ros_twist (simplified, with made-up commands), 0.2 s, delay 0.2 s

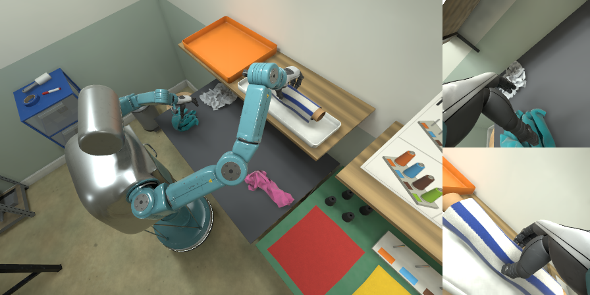R 689 -232 490, 21 0 -98, 98 1 21, 43, tips 15 14 125, 21 71 125, 4 71 126. L 447 244 153, 0 0 -100, -99 -17 0, 96, tips 15 12 123, 21 -106 124, 4 -107 125. Base. Camera 220 -580 1073, 21 47 -86, 79 -59 -13

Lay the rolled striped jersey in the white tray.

right_twist: {linear: {x: 0.019, y: -0.003, z: -0.027}, angular: {x: 0.00, y: 0.00, z: 0.00}}
right_gripper: {position: 0.028}
right_thumb: {thumb_x: 0.000, thumb_y: 0.000, thumb_z: 0.000}
right_index: {index_x: 0.000, index_y: 0.000, index_z: 0.000}
right_middle: {middle_x: 0.000, middle_y: 0.000, middle_z: 0.000}
left_twist: {linear: {x: 0.000, y: 0.000, z: 0.000}, angular: {x: 0.00, y: 0.00, z: 0.00}}
left_gripper: {position: 0.096}
left_thumb: {thumb_x: 0.000, thumb_y: 0.000, thumb_z: 0.000}
left_index: {index_x: 0.000, index_y: 0.000, index_z: 0.000}
left_middle: {middle_x: 0.000, middle_y: 0.000, middle_z: 0.000}
cmd_vel: {linear: {x: 0.000, y: 0.000}, angular: {z: 0.00}}
